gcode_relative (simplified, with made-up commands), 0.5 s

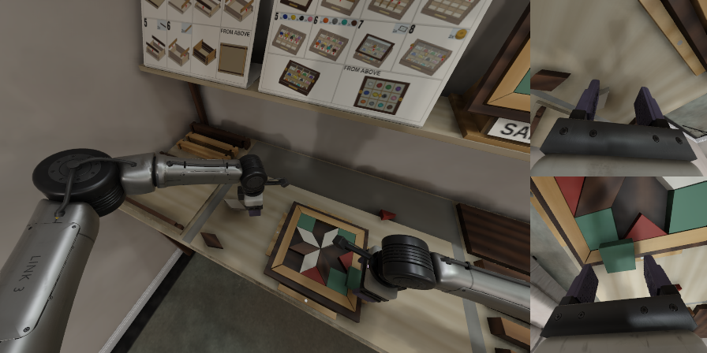R 342 -243 94, 0 0 -100, 92 -38 0, 72. L 541 70 81, 0 0 -100, -99 -16 0, 56. Base. Head 5 51. Camera 236 7 617, 63 6 -78, 9 -100 0

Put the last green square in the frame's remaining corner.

T1 G91 G1 X-0.1 Y-0.2 Z-23.2 A0.0 B0.0 C-0.5 S72.2
